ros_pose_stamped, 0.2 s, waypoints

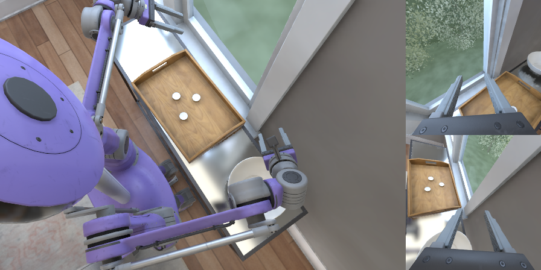R 401 -139 1192, 45 59 -67, 89 -34 30, 52. L 377 350 1202, 75 -40 -53, -49 -87 -3, 52. Camera 92 -206 1960, 17 23 -96, 83 -55 2
right_pose: {position: {x: 0.4015, y: -0.1387, z: 1.1919}, orientation: {x: -0.718, y: -0.567, z: -0.391, w: 0.102}}
right_gripper: {position: 0.0520}
left_pose: {position: {x: 0.3768, y: 0.3500, z: 1.2023}, orientation: {x: 0.844, y: -0.228, z: 0.473, w: 0.112}}
left_gripper: {position: 0.0520}

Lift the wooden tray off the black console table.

right_pose: {position: {x: 0.4010, y: -0.1186, z: 1.1593}, orientation: {x: -0.653, y: -0.655, z: -0.379, w: 0.033}}
left_pose: {position: {x: 0.3729, y: 0.3675, z: 1.1674}, orientation: {x: 0.853, y: -0.201, z: 0.471, w: 0.100}}
